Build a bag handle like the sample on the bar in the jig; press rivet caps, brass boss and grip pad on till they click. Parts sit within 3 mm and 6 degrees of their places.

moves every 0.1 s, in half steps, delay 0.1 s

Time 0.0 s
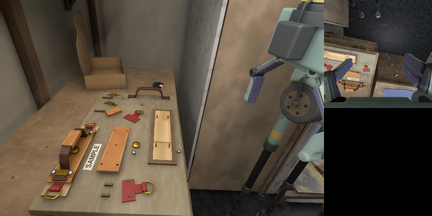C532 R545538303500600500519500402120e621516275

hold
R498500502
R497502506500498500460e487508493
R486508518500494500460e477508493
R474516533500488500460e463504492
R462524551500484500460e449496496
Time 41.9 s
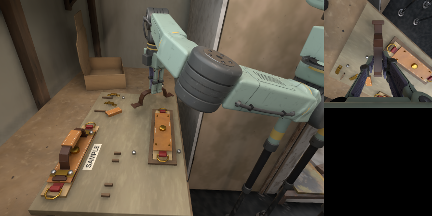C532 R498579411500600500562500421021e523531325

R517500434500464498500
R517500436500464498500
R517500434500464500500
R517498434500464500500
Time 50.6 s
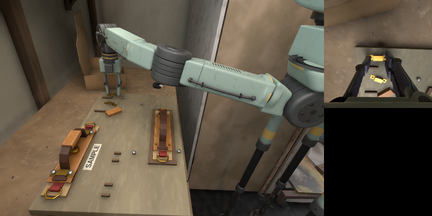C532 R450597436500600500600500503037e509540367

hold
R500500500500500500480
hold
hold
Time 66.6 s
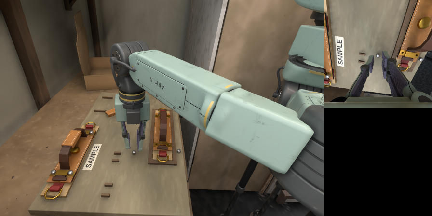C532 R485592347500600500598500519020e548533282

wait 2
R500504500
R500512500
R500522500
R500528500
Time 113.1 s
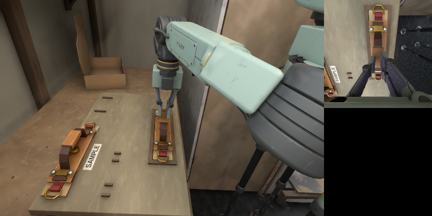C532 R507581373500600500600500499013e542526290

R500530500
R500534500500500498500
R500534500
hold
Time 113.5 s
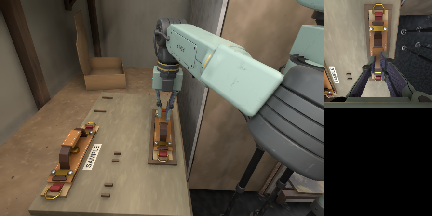C532 R507582373499600500600501499013e542527290

hold
R500528500
R500518500500500498540
R500492500500500498540
R500462500500500500540
R502432500500500502540
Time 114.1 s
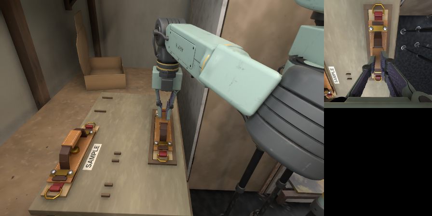C532 R507581373500600500600500499016e542526290

R502420500500500500540
R500426500500500500538
R500436500
R500454500
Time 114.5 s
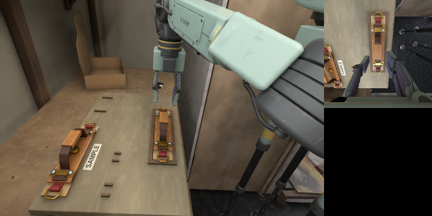C532 R507566373500600500600500499050e544520291

R500476500
R500492500
hold
hold
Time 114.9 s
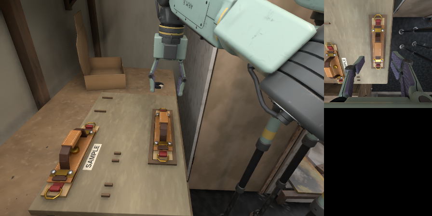C532 R507559373500600500600500499070e544517293

hold
hold
hold
hold
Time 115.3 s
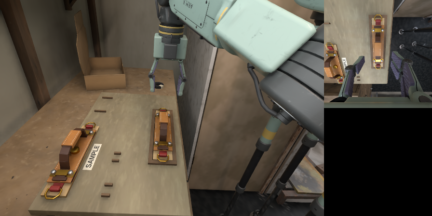C532 R507559373500600500600500499070e544517293

hold
hold
hold
hold
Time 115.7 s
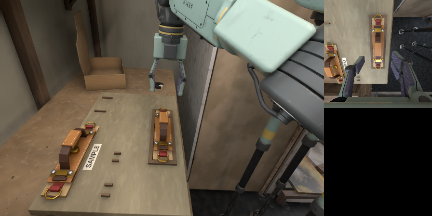C532 R507559373500600500600500499070e544517293

done
